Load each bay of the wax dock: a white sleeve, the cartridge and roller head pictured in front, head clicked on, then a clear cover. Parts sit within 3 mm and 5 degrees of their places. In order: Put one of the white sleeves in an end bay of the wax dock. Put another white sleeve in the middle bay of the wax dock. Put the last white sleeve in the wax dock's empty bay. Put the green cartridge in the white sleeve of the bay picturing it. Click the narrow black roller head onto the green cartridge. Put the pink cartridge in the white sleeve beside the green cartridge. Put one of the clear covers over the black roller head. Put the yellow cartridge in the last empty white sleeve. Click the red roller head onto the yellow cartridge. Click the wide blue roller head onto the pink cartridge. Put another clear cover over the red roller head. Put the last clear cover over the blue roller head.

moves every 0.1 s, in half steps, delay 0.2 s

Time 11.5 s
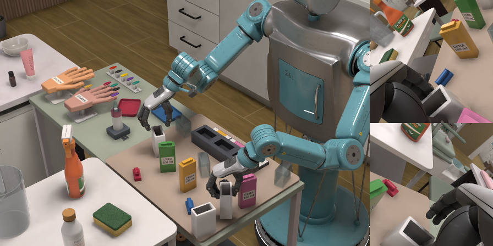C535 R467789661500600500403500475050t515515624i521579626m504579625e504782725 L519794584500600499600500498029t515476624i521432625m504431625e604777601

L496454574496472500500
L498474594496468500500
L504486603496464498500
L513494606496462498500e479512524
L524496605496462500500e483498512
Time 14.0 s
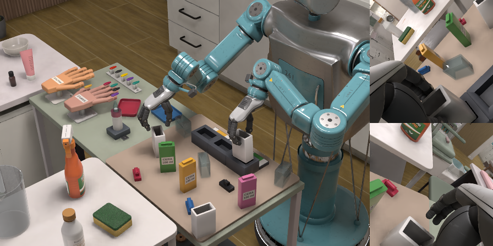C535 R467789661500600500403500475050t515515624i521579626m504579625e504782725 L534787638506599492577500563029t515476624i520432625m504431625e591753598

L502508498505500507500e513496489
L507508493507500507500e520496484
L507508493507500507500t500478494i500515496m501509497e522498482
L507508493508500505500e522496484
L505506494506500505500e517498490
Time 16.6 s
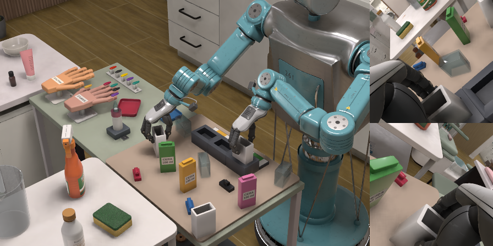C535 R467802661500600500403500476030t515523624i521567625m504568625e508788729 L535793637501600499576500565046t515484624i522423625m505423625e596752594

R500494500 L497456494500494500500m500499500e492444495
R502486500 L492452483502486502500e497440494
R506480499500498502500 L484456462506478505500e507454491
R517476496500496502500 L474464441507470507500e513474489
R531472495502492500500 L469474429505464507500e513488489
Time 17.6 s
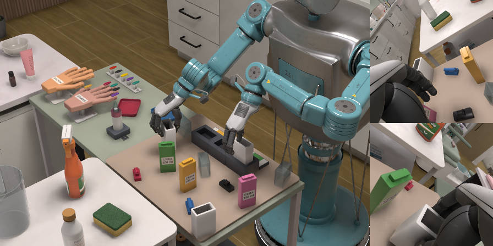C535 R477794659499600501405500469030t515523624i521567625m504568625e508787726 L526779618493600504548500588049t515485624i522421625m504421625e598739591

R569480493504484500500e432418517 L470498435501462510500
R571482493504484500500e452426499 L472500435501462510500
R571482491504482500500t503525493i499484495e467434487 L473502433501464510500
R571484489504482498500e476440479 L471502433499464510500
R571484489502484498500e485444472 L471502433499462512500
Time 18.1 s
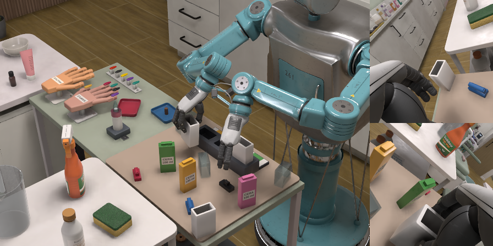C535 R495788657497600504411499454030t515523624i521567625m504568625e496772728 L518778600484599503516500599049t515485624i522421625m504421625e596739592

R571486489502484500500e491448467 L471504433499462512500
R567488491502486500500e497456466 L469508430497464510500
R559494492502488500500e501466466 L467512430497464510500
R547500493502490500500e505476472 L467518430497464510500
R533508495502492500500e504486482 L468526434497468510500
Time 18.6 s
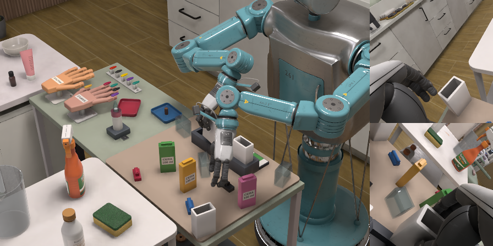C535 R514784654495600506419499441030t515523624i521567625m504568625e492758720 L510779581475597496482500598049t515485624i522421625m504421625e589740597

R520512498e501490492 L477530451495474508500
R508516499500498500500e498492500 L487534473495482506500
R502512498e496494504 L493526489498490504500
R500506500
hold
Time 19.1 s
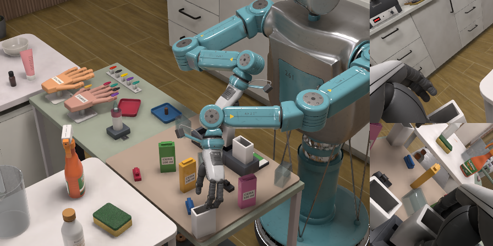C535 R522787653494600507423500437030t515523624i521567625m504568625e493754716 L503786567471595487457500590049t515485624i522421625m504421625e579742607

hold
hold
R500502500500500498500
R498506500498500496500e495496508
R498510500e493492509
R498510500e495490506 L500500500
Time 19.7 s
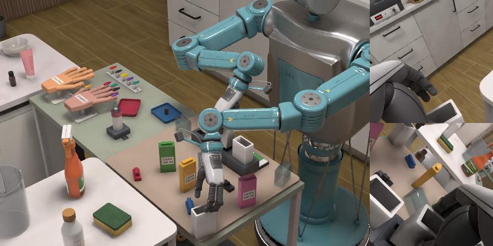C535 R522788653494600507423500437030t515523624i521567625m504568625e493754717 L503788567471595486456500590049t515485624i522421625m504421625e578742608

R500510498e498490502
R502510496e498490498
R504508496e498490496
R502508498496500498500e495492506
R498508504493500493500e492494517
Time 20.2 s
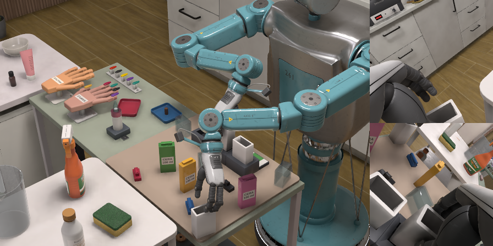C535 R522791653496600506423501437030t515523624i521567625m504568625e492752718 L503788567471595486456500590049t515485624i522421625m504421625e578742608

R495508508493500493500e489500525
R493508507493500493500e491506525
R493508505493500493500e494508523
hold
hold
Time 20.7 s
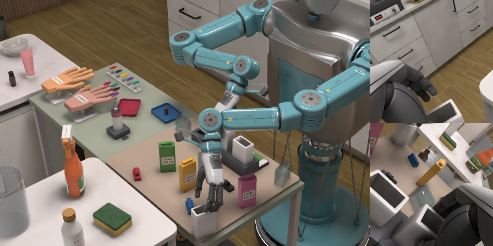C535 R521793653500600501423501437030t515523624i521567625m504568625e490751722 L503788567471595486456500590049t515485624i522421625m504421625e578742608

hold
R502508500 L500516500
R500516500 L500534500498498498500
R500518500500502500500 L500550500
R500514500t502519495i500488496m500495498 L500554500500500500500t500497500i499503500m500503500
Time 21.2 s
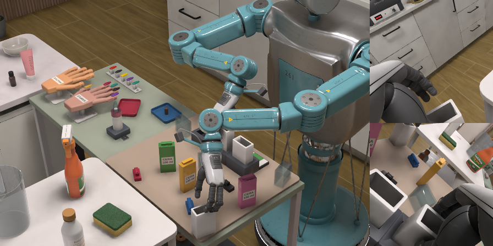C535 R521794654502600499423501437030t515523624i521567625m504568625e489752724 L503789566471595486456500590049t515485624i522421625m504421625e578743608

Rt501507499i500496499m500498500 L502548498t500494500i499505500m500505500
Rt500499500i500501500m500501500 L500536500i500505500m500505500
Rt500499500i500501500m500501500 L500520500t500495500i500505500m500505500
Rt500498500i500502500m500502500 Lt500496500i500505500m500505500
Rt500498500i500502500m500502500 Lt500496500i500505500m500505500
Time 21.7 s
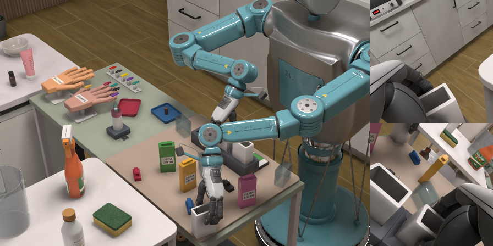C535 R521797654502600499422501437032t515521625i521568625m504569625e490754724 L503801566471595485455500589040t515481624i521426625m504426625e577749610

Rt500495500i500507500m500505500 Lt500496500i500505500m500505500
Ri500507500m500506500 Lt500499500i500501500m500501500
Rt500498500 Lt501490498i500505499m500503499
Lt502481495i500511497m500505498
Lt502476493i499515496m500508497
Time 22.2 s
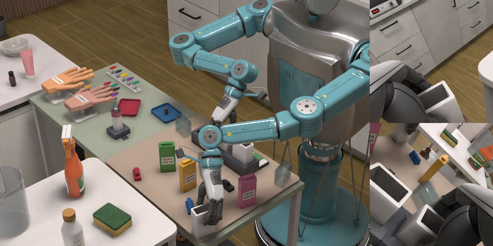C535 R521797654502600499422501437043t515517625i521575626m504574625e490754724 L503802566471595485455500589032t515478625i521431626m504431626e577750610

hold
R500490500t500503500i500499500 Lt502476493i499516495m501509497
R500472500t501509499i500495500m500498500
R498446500500494500500t500504500i500497500
R496424498500484500500t500506499i500496499m500498499
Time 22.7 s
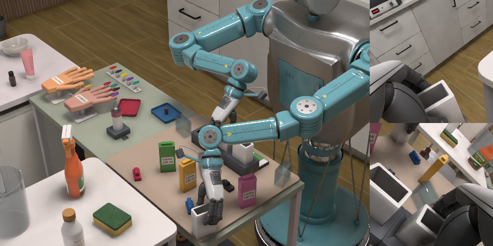C535 R521796654502600499422501437045t515517625i521577626m504576625e490753724 L503802566471595485455500589029t515476624i520431625m504431625e577750610

R486410497500476502500t500499500i500499500m500498500e484442516 L500488502
R477410494500468502500 L500468502500504500500
R463418488500466500500i500501500 L501442510500512500500
R453430485500464500500 L501420526500518498500
R446442482500464500500 L501412548500524498500e530458463
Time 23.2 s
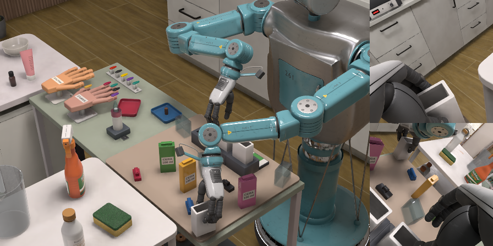C535 R518777653501600499433500425036t515522624i521572625m504573625e487742727 L503799567471595486456500590029t515476624i521432625m504431625e578748609

R440450482500464500500 L501418568502528498500e527462469
R434460479500464502500 L504430583502532498500e523468474
R430466477500462502500 L503440591502532498500e516474484
R428470477500462502500 L504450599500532496500e507478493
R426474478500464502500 L504458603500534496500e502482498
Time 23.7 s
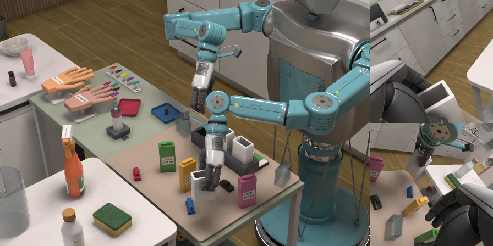C535 R504762648501600500461500408037t515521624i521573625m504573625e485736735 L504779581470595493477500597029t515476624i521432625m504431625e585740600

R424482476500464502500 L501464605500536496500e496486504
R424494476500466502500 L503470607502536496500e491488507
R434512479498470502500 L501474609502536498500e489476511
R449530485498474502500 L501476609500536498500e491450513
R469540491500480502500 L503480611500536496500e486448519
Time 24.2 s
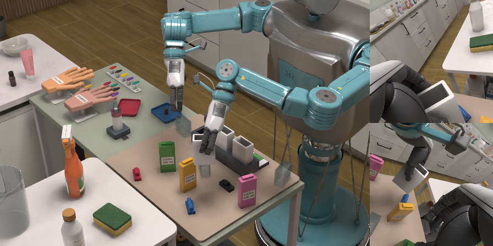C535 R484756642501600500493500400037t515521624i521573625m504573625e485735732 L505768608471596502508501600029t515476624i521432625m504431625e585735600

R484540494500486502500 L505484609500536496500e482468522
R494532497500490502500 L503490609500536498500e475486528
L503494609500534498500e473494531
L503504611500534498500e470500535
L503516609500534498500e468506539
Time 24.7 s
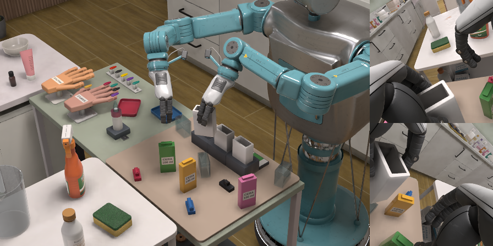C535 R476765639500600500510500400037t515521624i521573625m504573625e486739729 L506763637475596510540501592029t515476624i521432625m504431625e581726605

L502534601500532498500e470516537
L501552591500530498500e472536533
L501570572500528498500e479550524
L501586548498526498500e491554511
L501580526500522500500e500544500
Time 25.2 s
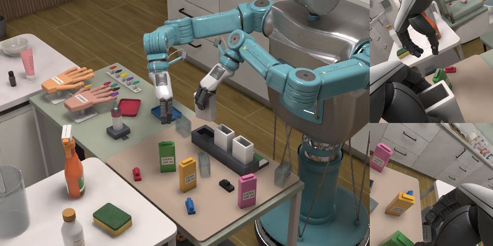C535 R476765639500600500510500401037t515521624i521573625m504573625e486739730 L506770664481597516565500576029t515476624i521432625m504431625e573729615

L501562512500514500500
L500538502500508500500
hold
L500502498
hold
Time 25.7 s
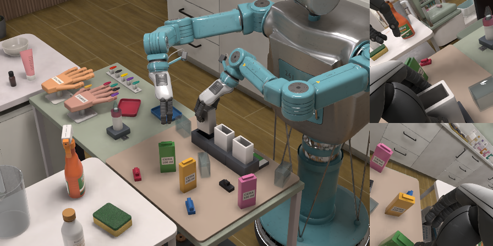C535 R476765639500600500510500401037t515521624i521573625m504573625e486739730 L507787672485597518577500564029t515476624i521432625m504431625e572740616

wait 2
L500504500
L500508498498502500500
L500510498
L500510500
L500510502
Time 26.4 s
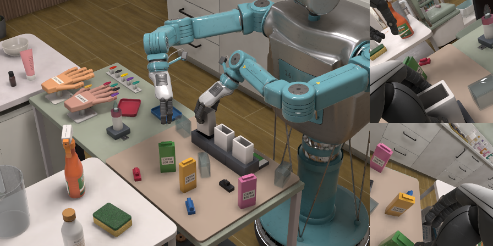C535 R476765639500600500510500401037t515521624i521573625m504573625e486739730 L507789671485597518577501564029t515476624i521432625m504431625e572741616

L498510504
L496508504502500502500
L500508500504500504500
L505510494508500505500
L505510492508500505500
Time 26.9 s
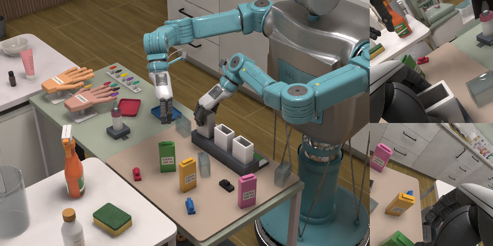C535 R476765639500600500510500401037t515521624i521573625m504573625e486739730 L506791672484597518578501563029t515476624i521432625m504431625e572742616

L505510494507500507500
L505506494505500507500
L504502498504500502500
hold
L500500500
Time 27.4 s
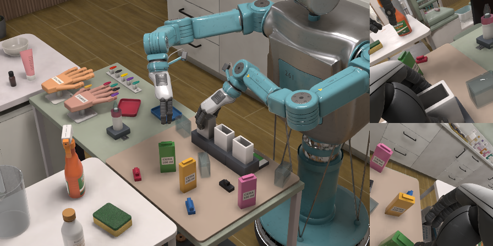C535 R476765639500600500510500401037t515521624i521573625m504573625e486739730 L507794671479595524577501563029t515476624i521432625m504431625e575746612

hold
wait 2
L500508500
L500514500
L500516500
L500512500t501482495i500512497m500507498
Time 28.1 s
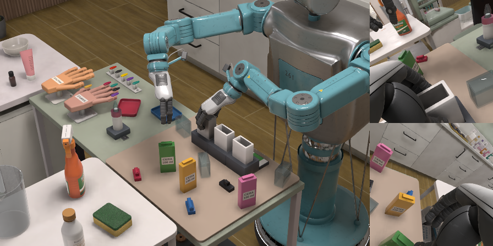C535 R476765639500600500510500401037t515521624i521573625m504573625e486739730 L507794670479595524577501563029t515476624i521432625m504431625e575746612

L500508500t500494499i500504499m500502499
Lt500501500i500499500m500499500
Lt500501500m500499500
Lt500501500i500498500m500498500
Lt500502500i500498500m500498500
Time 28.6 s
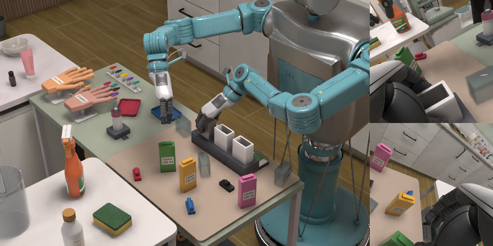C535 R476765639500600500510500401037t515521624i521573625m504573625e486739730 L507797670479595524577501563033t515478624i521430625m504430626e575748612

Lt500505500i500494500m500494500
Lt500505500m500494500
Li500496500
hold
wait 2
L500480500e498482500
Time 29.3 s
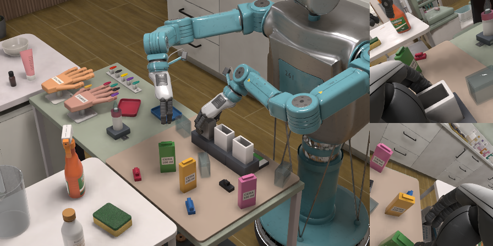C535 R476765639500600500510500401037t515521624i521573625m504573625e486739730 L507797670479595524577501563045t515483624i521423625m504423626e575748612

L500460500e496470498
L502450498500502500500
L507454495498504500500
L521454476496512498500
L540456458496520496500
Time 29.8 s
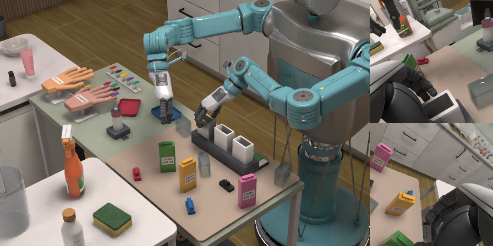C535 R476765639500600500510500401037t515521624i521573625m504573625e486740730 L508789670480595524578501563045t515484624i521423625m504423626e575744612

L556460441494528495500e566468428
L565466432492534495500e582468424
R498504498 L567470430492536495500e594472425
R499506494 L569474431492536495500e599478436
R497508490 L567478432492536495500e602482444
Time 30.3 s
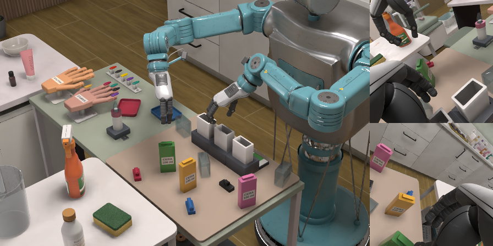C535 R476765639500600499510499401037t515521624i521573625m504573625e486739730 L521779657488597523590501543045t515484624i521423625m504423626e588736598

R497508490 L565478432492536497500
R497512494 L563482434490536497500
R499512494 L563482436490536497500
R498516496 L563482438490536497500
R498520496 L565482436490536499500
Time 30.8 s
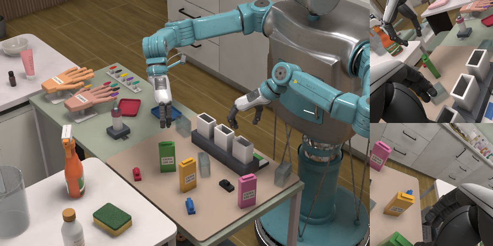C535 R476768637500600500510500401037t515521624i521573625m504573625e486740728 L538773639497598517599501512045t515484624i521423625m504423626e615732583

R498526498 L565484434490538499500
R500528498 L565484434490538501500
R500532498 L567484434492536501500
R500532498500502500500 L569484433492536501500e585498513
R500530500 L572482429490536501500
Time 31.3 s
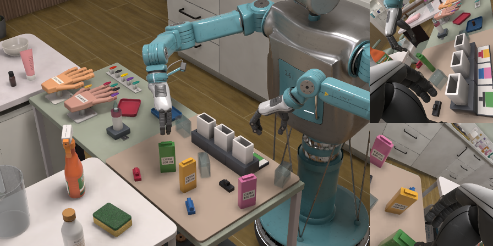C535 R475774636500600500510500401037t515521624i521573625m504573625e487743727 L556769622501600509598501479045t515484624i521423625m504423626e641732581

R500526500 L574482429490536501500
R500522500 L569486433492532501500
R500518500 L558490442494528501500
R498512500 L540498460496518502500
R498510500 L522504478498510500500
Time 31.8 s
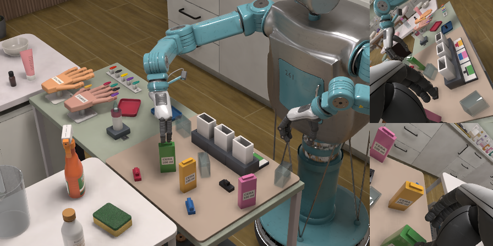C535 R475781636500600500509500400037t515521624i521573625m504573625e487747728 L574764603500600502587501451045t515484624i521423625m504423626e662733585

L509506491
L502504496498502500500
L500502500
hold
hold
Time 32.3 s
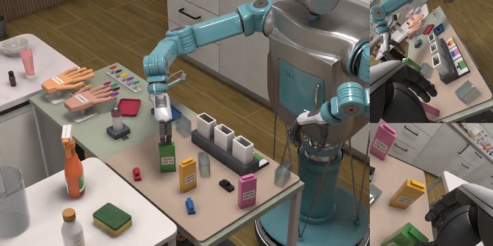C535 R475782636500600500509500400037t515521624i521573625m504573625e487748728 L578765599499600500583500445045t515484624i521423625m504423626e666733587

R502512500502500498500
R502524500
R500536500
R500540500t500502500i500498500m500497500
R500536502t500504500i500496500m500495500
R500524500t500504500m500495500
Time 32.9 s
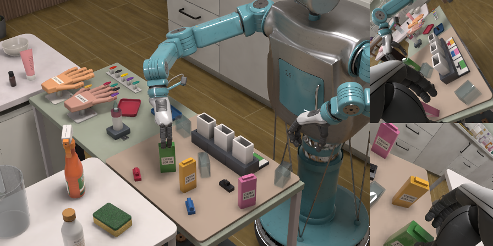C535 R475787636500600501509501400037t515521624i521573625m504573625e488750728 L578765599500600500584500445045t515484624i521423625m504423626e666733587

R500512500t500504500i500496500m500495500
Rt500504500i500496500m500495500
Ri500496500m500495500
Rt500504500i500496500m500495500
Rt500501500i500496500m501500500
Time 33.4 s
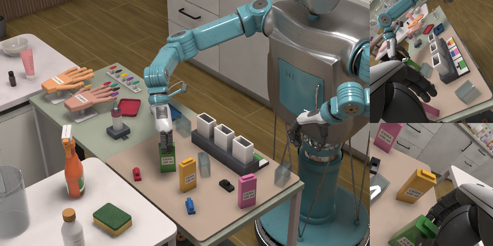C535 R476792636501600501509501400025t515527624i521567625m504566625e488753728 L578765599500600500584500445045t515484624i521423625m504423626e666733587

Rt500499500i500496500
Rt500504499i500498499m500497499
Rt501515496i500494498m500494498
Rt502523493i500489496m500492497
R500488500500502500500t502524492i500487496m500492497
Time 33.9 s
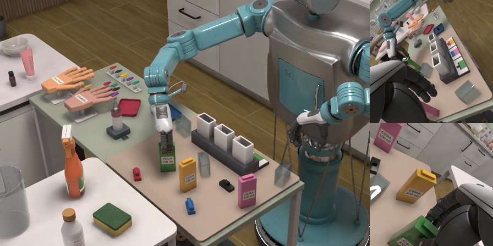C535 R476792636501600501509501400022t515527624i521563625m504563625e488753728 L578765599500600500584500445045t515484624i521423625m504423626e666733587

R502468500500506502500i499486495m500491496
R516446500500516502500e489470509
R540430498500526502500
R561428498500534504500m501491497
R574434500500536504500
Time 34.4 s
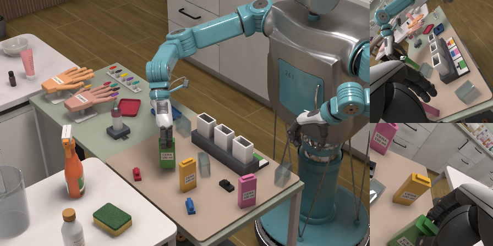C535 R477786636500600501504501400018t516530624i521563625m504562625e487750729 L578765599500600500584500445045t515484624i521423625m504423626e666733587

R583448498500538502500
R585458497502540502500
R585464497502540502500
R585466497502540502500
R587468499502538502500
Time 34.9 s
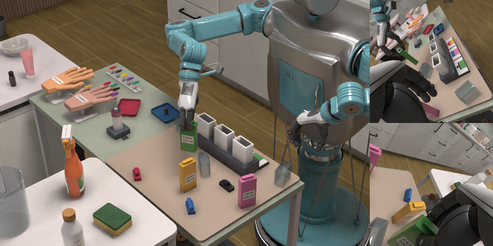C535 R496771636496600501471500404018t516530624i521563625m504562625e486741727 L578765599500600500584500445045t515484624i521423625m504423626e666734586

R589470497502538502500
R591472497502540502500e542456424
R595472498504540502500e550434425
R591478497504534502500e555422433
R581490498502528502500e556428445
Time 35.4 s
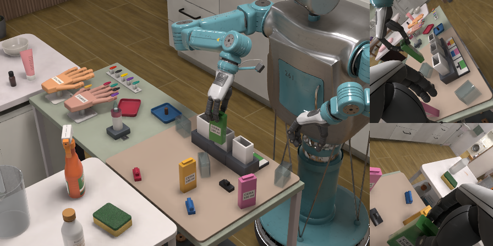C535 R519763635495600504440500420018t516530624i521563625m504562625e493733710 L578765599500600500584500445045t515484624i521423625m504423626e666733586

R557502498502522502500e544446464
R530514499500514500500e526470481
R510516499500506498500e509492493
R502510500e502498498
Rt501522492e500496502 L500498500
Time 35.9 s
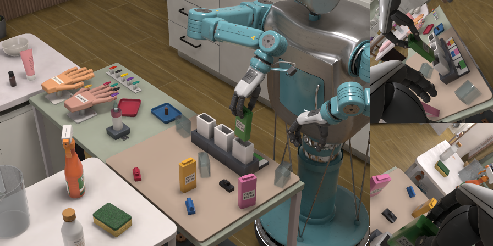C535 R536761635494600507423500436018t516530624i521563625m504562625e505717698 L579765599500600500584500445045t515484624i521423625m504423626e666733587

hold
hold
hold
R502504500500498502500
R504508500501496506500e504492498
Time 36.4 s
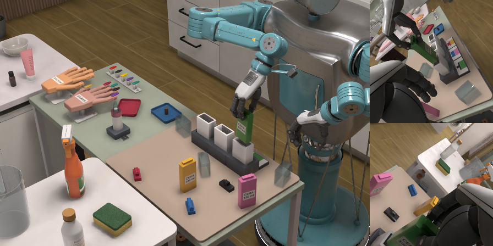C535 R537763635495600507422501437018t516530624i521563625m504562626e505717698 L578765599500600500584500445045t515484624i521423625m504423626e666733587

R502512500501496506500e506486499
R500512500e504488500
R500510498e502494500
R504508496
R504506496498500498500
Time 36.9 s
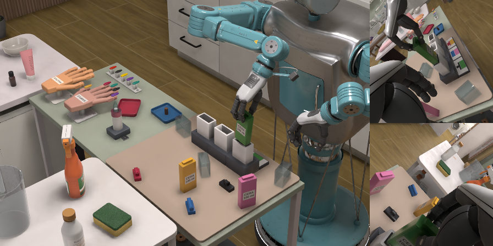C535 R537765635491599508424498435018t516530624i521563625m504562626e506715698 L578765599500600500584500445045t515484624i521423625m504423626e666733586

R498508502496500496500
R493508505492500495500
R493508509493500493500
R493506509493500493500
R493506507492500495500
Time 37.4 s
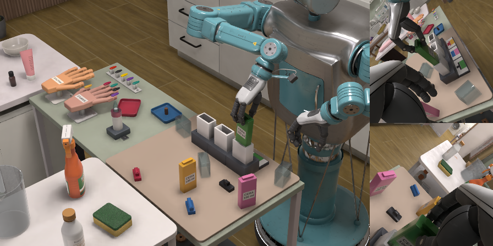C535 R537767635493600505424498435018t516530624i521563625m504562626e505716699 L578765599500600500584500445045t515484624i521423625m504423626e666733587

R495504506
R498502504498500498500
hold
R500498500
hold
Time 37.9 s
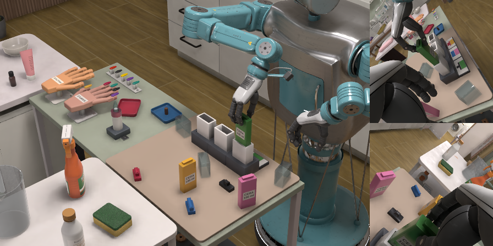C535 R536769637497600500424498435018t516530624i521563625m504562626e501718702 L578765599500600500584500445045t515484624i521423625m504423626e666733587

hold
R500520500t500521493m500490496
R500542500
R500564500
R500570500500498500500e499532494
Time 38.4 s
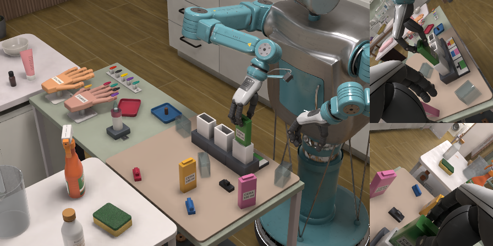C535 R536771637498600500424498435018t515530624i521563625m504562626e501719702 L578765599500600500584500445045t515484624i521423625m504423626e666733587

R502560500
R502542500t501516495i500490497m500492497
R500524500t500506499i500497499m500497499
Rt500499500i500501500m500501500
Rt500499500i500501500
